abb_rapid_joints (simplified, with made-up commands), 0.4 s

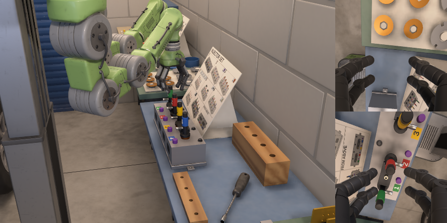R joints -52 8 77 31 114 155 -32, 380 187 204, 0 0 -100, -95 -30 0, 42, tips 18 -30 147, 18 29 146, -18 32 146, -18 -32 147. L joints 50 7 72 39 106 165 -120, 389 568 198, 0 0 -100, 100 9 0, 55, tips 18 36 147, 18 -36 146, -18 -36 147, -18 37 146. Torso joints 714. Base. Camera 131 -1096 682, 16 90 -41, 98 -18 -2
T_ROB_R: MoveAbsJ [-52.0,7.9,77.3,30.7,113.8,155.2,-31.8], v10, fine, tool0;
T_ROB_R: g_MoveTo 42.3;
T_ROB_R: Set_thumb [18.0,-29.5,147.2];
T_ROB_R: Set_index [18.4,28.7,146.3];
T_ROB_R: Set_middle [-18.4,31.9,146.5];
T_ROB_R: Set_ring [-18.4,-31.6,146.7];
T_ROB_L: MoveAbsJ [50.3,7.2,72.3,38.8,105.5,164.5,-120.0], v10, fine, tool0;
T_ROB_L: g_MoveTo 55.4;
T_ROB_L: Set_thumb [18.3,35.8,146.8];
T_ROB_L: Set_index [18.4,-35.6,146.5];
T_ROB_L: Set_middle [-18.4,-36.2,146.7];
T_ROB_L: Set_ring [-18.4,36.5,146.5];
Set_torso [714.4];
Set_base [0.0,0.0,0.0];

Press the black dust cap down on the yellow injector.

T_ROB_R: MoveAbsJ [-46.9,-4.3,91.3,28.2,115.5,153.5,-51.8], v150, fine, tool0;
T_ROB_R: g_MoveTo 42.5;
T_ROB_R: Set_thumb [18.0,-29.5,146.2];
T_ROB_R: Set_index [18.4,29.0,146.2];
T_ROB_R: Set_middle [-18.4,28.9,146.5];
T_ROB_R: Set_ring [-18.4,-29.5,146.7];
T_ROB_L: g_MoveTo 55.2;
T_ROB_L: Set_thumb [18.3,35.8,146.0];
T_ROB_L: Set_index [18.4,-35.7,146.4];
T_ROB_L: Set_middle [-18.4,-35.9,146.7];
T_ROB_L: Set_ring [-18.4,36.2,146.7];
Set_base [0.1,0.0,0.0];
